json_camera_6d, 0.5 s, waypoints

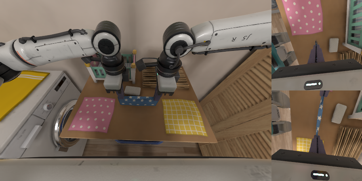R 98 33 424, 0 58 82, 6 -82 58, 3. L -69 25 430, 0 57 82, 5 -82 57, 3. Base. Head 0 52. Camera 464, 0 -62 -79
{"right": {"position": [0.098, 0.033, 0.424], "rotation": [-0.998, -0.045, 0.038, 0.059, -0.815, 0.576], "gripper": 0.003}, "left": {"position": [-0.069, 0.025, 0.430], "rotation": [-0.999, -0.044, 0.025, 0.050, -0.819, 0.572], "gripper": 0.003}, "base": [0.000, 0.000, 0.000], "head": [0.000, 0.908]}

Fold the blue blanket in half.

{"right": {"position": [0.098, 0.033, 0.439], "rotation": [-0.998, -0.047, 0.036, 0.059, -0.833, 0.551], "gripper": 0.000}, "left": {"position": [-0.069, 0.024, 0.444], "rotation": [-0.999, -0.045, 0.024, 0.051, -0.838, 0.544], "gripper": 0.000}, "base": [0.000, 0.000, 0.000], "head": [0.000, 0.908]}
